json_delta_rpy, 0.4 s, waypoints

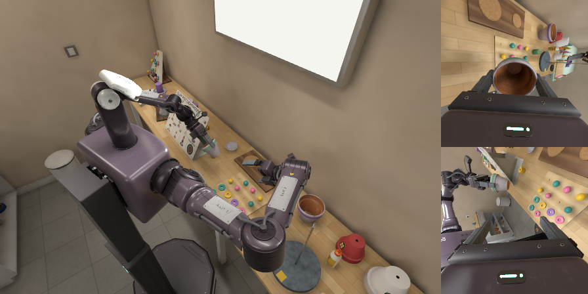R 375 -306 308, 7 84 -54, 26 -54 -80, 110. L 457 3 235, 4 -70 -71, -30 -69 66, 86. Base. Camera -190 -596 1034, 57 46 -68, 60 -80 -4

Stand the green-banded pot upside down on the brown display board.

{"right": {"position": {"x": 37.5, "y": 81.0, "z": -6.5}, "rotation": {"roll": 21.7, "pitch": -5.1, "yaw": 3.7}}, "left": {"position": {"x": -20.3, "y": -19.7, "z": 56.3}, "rotation": {"roll": -23.3, "pitch": -1.5, "yaw": -0.7}, "grip": 0.69}, "base": {"forward": 0.0, "left": 0.1, "turn_left": 0.0}}
